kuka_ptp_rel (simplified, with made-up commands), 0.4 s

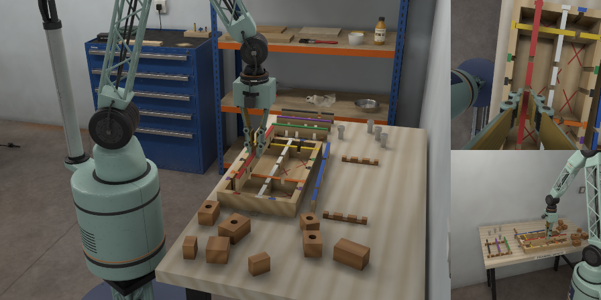R joints 49 13 138 0 29 -74, 331 -341 946, 0 0 -100, 43 -90 0, 11. Torso joints 21. Base. Camera -787 -1360 1682, 62 65 -44, 71 -71 -4

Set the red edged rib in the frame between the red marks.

PTP_REL {A1 0.03, A2 0.92, A3 0.52, A4 0.01, A5 -1.44, A6 -0.04}
GRIP(0.0)
